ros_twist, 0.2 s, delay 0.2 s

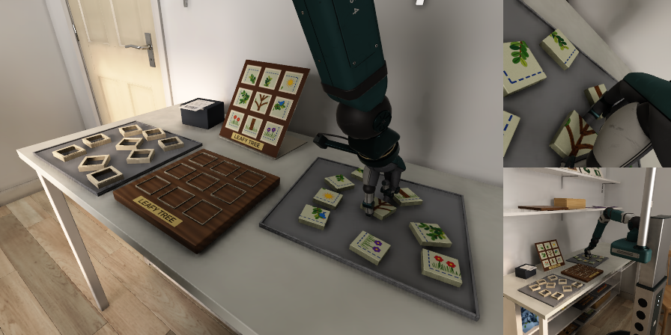R 675 -270 21, -3 -14 -99, 97 -23 0, 31, tips 15 13 124, 15 73 125, 6 44 67. Camera 172 -353 351, 66 57 -50, 66 -75 2

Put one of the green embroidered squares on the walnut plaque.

twist: {linear: {x: -0.057, y: 0.097, z: 0.129}, angular: {x: 0.04, y: 0.01, z: 0.05}}
gripper: {position: 0.016}
thumb: {thumb_x: 0.000, thumb_y: 0.000, thumb_z: 0.000}
index: {index_x: 0.000, index_y: 0.000, index_z: 0.000}
middle: {middle_x: 0.000, middle_y: 0.000, middle_z: 0.000}
